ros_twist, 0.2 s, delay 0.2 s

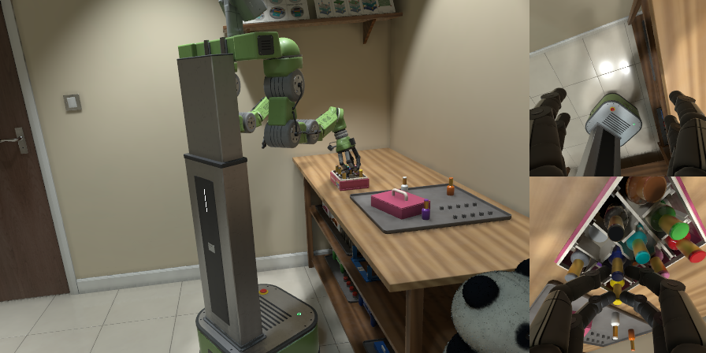R 517 -131 81, 7 -33 -94, 98 20 0, 17, tips 18 -16 147, 18 17 147, -18 10 144, -18 -11 145. L 474 342 146, 0 0 -100, 62 -79 0, 126, tips 18 74 147, 18 -74 147, -18 -74 147, -18 74 147. Base. Camera -867 -1296 581, 58 77 -27, 78 -62 -8

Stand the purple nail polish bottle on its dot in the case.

right_twist: {linear: {x: -0.001, y: -0.002, z: 0.057}, angular: {x: 0.00, y: 0.00, z: 0.00}}
right_gripper: {position: 0.024}
right_thumb: {thumb_x: 0.000, thumb_y: 0.000, thumb_z: 0.000}
right_index: {index_x: 0.000, index_y: 0.000, index_z: 0.000}
right_middle: {middle_x: 0.000, middle_y: 0.008, middle_z: -0.001}
right_ring: {ring_x: 0.000, ring_y: 0.000, ring_z: 0.000}
left_twist: {linear: {x: 0.000, y: 0.000, z: 0.000}, angular: {x: 0.00, y: 0.00, z: 0.00}}
left_gripper: {position: 0.126}
left_thumb: {thumb_x: 0.000, thumb_y: 0.000, thumb_z: 0.000}
left_index: {index_x: 0.000, index_y: 0.000, index_z: 0.000}
left_middle: {middle_x: 0.000, middle_y: 0.000, middle_z: 0.000}
left_ring: {ring_x: 0.000, ring_y: 0.000, ring_z: 0.000}
cmd_vel: {linear: {x: 0.000, y: 0.000}, angular: {z: 0.00}}
